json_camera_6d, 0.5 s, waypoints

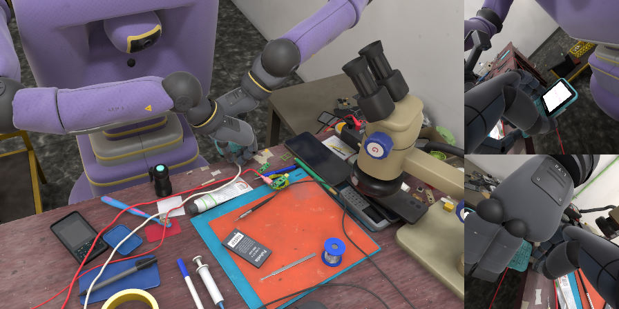R 8 3 909, -1 71 70, 99 -6 8, 3, tips 16 30 106, 26 49 107, 7 49 107. L -17 -49 962, -6 72 69, 94 -18 28, 47, tips 18 -10 105, 26 -72 106, 7 -72 106. Camera 1413, 0 -72 -70
{"right": {"position": [0.008, 0.003, 0.909], "rotation": [-0.102, -0.697, 0.710, 0.995, -0.064, 0.080], "gripper": 0.003, "thumb": [0.016, 0.030, 0.106], "index": [0.026, 0.049, 0.107], "middle": [0.007, 0.049, 0.107]}, "left": {"position": [-0.017, -0.049, 0.962], "rotation": [-0.326, -0.669, 0.668, 0.943, -0.183, 0.277], "gripper": 0.047, "thumb": [0.018, -0.010, 0.105], "index": [0.026, -0.072, 0.106], "middle": [0.007, -0.072, 0.106]}}

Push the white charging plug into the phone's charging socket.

{"right": {"position": [0.008, 0.004, 0.909], "rotation": [-0.097, -0.701, 0.707, 0.995, -0.058, 0.079], "gripper": 0.020, "thumb": [0.017, 0.022, 0.106], "index": [0.026, 0.058, 0.107], "middle": [0.007, 0.058, 0.107]}, "left": {"position": [-0.016, -0.049, 0.963], "rotation": [-0.319, -0.669, 0.672, 0.946, -0.179, 0.271], "gripper": 0.032, "thumb": [0.018, -0.029, 0.102], "index": [0.026, -0.059, 0.104], "middle": [0.007, -0.065, 0.105]}}
